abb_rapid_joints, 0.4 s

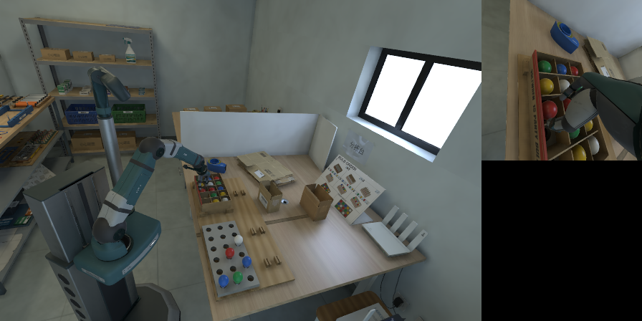R joints -82 37 93 23 -3, 127 602 866, 1 -18 -98, 8 98 -18, 31, tips 15 15 124, 15 77 125, 7 45 63. Torso joints 559. Base. Camera 692 -426 1761, -27 82 -51, 93 37 10
MoveAbsJ [-82.4,37.3,92.6,23.3,-3.2], vmax, fine, tool0;
g_MoveTo 31.1;
Set_thumb [14.9,14.7,124.2];
Set_index [14.9,77.0,125.3];
Set_middle [6.7,44.6,63.4];
Set_torso [559.3];
Set_base [0.0,0.0,0.0];

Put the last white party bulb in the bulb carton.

MoveAbsJ [-75.7,31.2,99.9,22.2,-3.7], vmax, fine, tool0;
g_MoveTo 29.9;
Set_thumb [14.9,15.7,124.2];
Set_index [14.9,77.6,125.3];
Set_middle [6.7,43.2,72.2];
Set_base [-0.1,0.0,0.0];
